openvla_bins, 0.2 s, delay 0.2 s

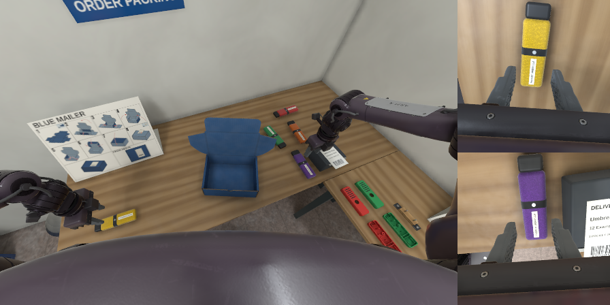R 375 0 757, -1 54 84, 94 -29 19, 44. L -470 227 610, 0 54 84, -33 -80 50, 44. Base. Head 0 57. Camera 757, 0 -54 -84

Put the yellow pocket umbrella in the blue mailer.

128 128 128 128 128 128 101 128 132 133 128 128 128 167 128 128 128 128 128
